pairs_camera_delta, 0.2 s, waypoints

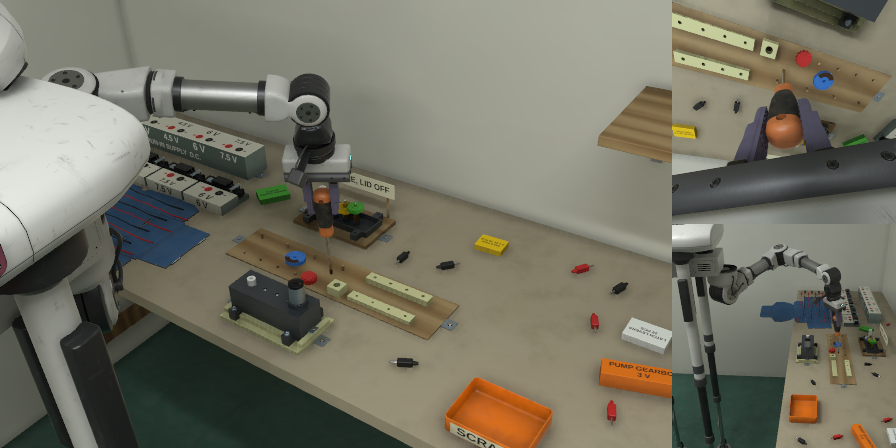R -23 -32 1352, 9 72 68, -99 -1 13, 32. Camera 892, -6 -84 -55

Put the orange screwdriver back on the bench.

position x=+0 y=+4 z=+3 grip=-3
